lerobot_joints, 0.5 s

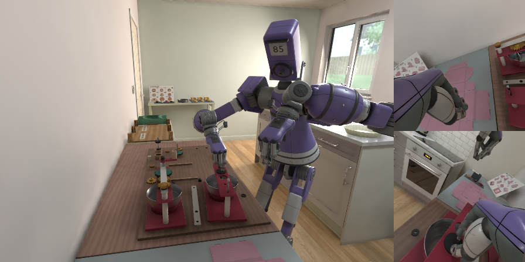R joints 70 36 -52 107 71 -69 -5, 468 -28 144, -3 9 -100, 47 88 7, 9, tips 15 29 124, 16 64 126, 6 43 72, -10 40 66. L joints 107 57 -74 110 65 -81 52, 531 221 274, 0 0 -100, -100 0 0, 0, tips 14 -40 124, 23 -47 125, 6 -49 125, -10 -41 61. Torso joints 486. Base. Camera 1086 544 542, -62 -73 -28, -76 65 0
{"right_j1.pos": 70.4, "right_j2.pos": 36.3, "right_j3.pos": -51.8, "right_j4.pos": 107.3, "right_j5.pos": 71.4, "right_j6.pos": -69.1, "right_j7.pos": -5.0, "right_grip.pos": 10, "right_thumb_x.pos": 14.7, "right_thumb_y.pos": 29.3, "right_thumb_z.pos": 124.2, "right_index_x.pos": 15.5, "right_index_y.pos": 64.4, "right_index_z.pos": 125.6, "right_middle_x.pos": 6.1, "right_middle_y.pos": 42.9, "right_middle_z.pos": 72.2, "right_ring_x.pos": -10.1, "right_ring_y.pos": 40.1, "right_ring_z.pos": 65.7, "left_j1.pos": 107.1, "left_j2.pos": 57.4, "left_j3.pos": -74.3, "left_j4.pos": 109.9, "left_j5.pos": 65.1, "left_j6.pos": -80.9, "left_j7.pos": 51.6, "left_grip.pos": 0, "left_thumb_x.pos": 14.0, "left_thumb_y.pos": -39.5, "left_thumb_z.pos": 123.7, "left_index_x.pos": 23.1, "left_index_y.pos": -47.0, "left_index_z.pos": 124.5, "left_middle_x.pos": 5.7, "left_middle_y.pos": -49.3, "left_middle_z.pos": 124.6, "left_ring_x.pos": -9.7, "left_ring_y.pos": -41.1, "left_ring_z.pos": 60.8, "t1.pos": 485.7, "forward.pos": 0.0, "left.pos": 0.0, "turn_left.pos": 0.0}

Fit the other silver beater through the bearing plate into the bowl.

{"right_j1.pos": 73.9, "right_j2.pos": 38.6, "right_j3.pos": -48.8, "right_j4.pos": 110.4, "right_j5.pos": 74.0, "right_j6.pos": -73.4, "right_j7.pos": -0.5, "right_grip.pos": 10, "right_thumb_x.pos": 14.7, "right_thumb_y.pos": 29.2, "right_thumb_z.pos": 124.2, "right_index_x.pos": 15.6, "right_index_y.pos": 64.0, "right_index_z.pos": 125.5, "right_middle_x.pos": 6.2, "right_middle_y.pos": 43.8, "right_middle_z.pos": 74.3, "right_ring_x.pos": -10.2, "right_ring_y.pos": 40.0, "right_ring_z.pos": 65.9, "left_j1.pos": 107.1, "left_j2.pos": 57.3, "left_j3.pos": -74.3, "left_j4.pos": 109.9, "left_j5.pos": 65.1, "left_j6.pos": -80.9, "left_j7.pos": 51.7, "left_grip.pos": 0, "left_thumb_x.pos": 15.0, "left_thumb_y.pos": -43.8, "left_thumb_z.pos": 122.3, "left_index_x.pos": 24.0, "left_index_y.pos": -48.8, "left_index_z.pos": 124.6, "left_middle_x.pos": 6.4, "left_middle_y.pos": -48.2, "left_middle_z.pos": 124.0, "left_ring_x.pos": -9.7, "left_ring_y.pos": -41.2, "left_ring_z.pos": 60.7, "t1.pos": 485.8, "forward.pos": 0.0, "left.pos": -0.3, "turn_left.pos": 0.0}
